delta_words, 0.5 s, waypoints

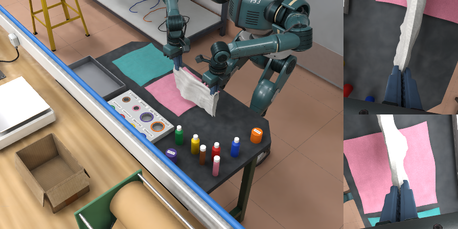R 15 1040 1334, 6 100 -6, -76 1 -65, 2. L 154 1042 1169, -4 100 8, 76 -2 64, 2. Base. Camera 1212, -1 71 71, 100 1 0

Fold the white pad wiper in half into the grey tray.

R right 0 close 1 L right 0 tipaway 0 close 1 B523415500
